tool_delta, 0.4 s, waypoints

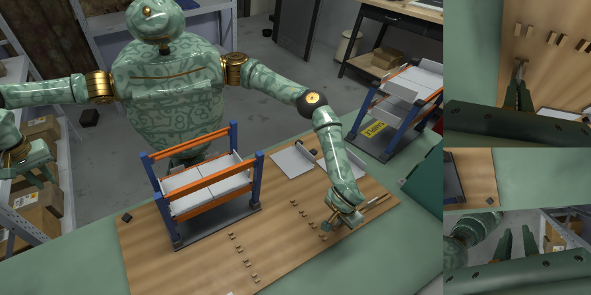R -514 517 396, 0 100 0, -81 0 -58, 21. L 370 757 389, 31 94 16, -45 -1 89, 4. Base. Camera 813, -3 71 70, 100 5 0

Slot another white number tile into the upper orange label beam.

R500500500 L498502491500500500496 B500500500
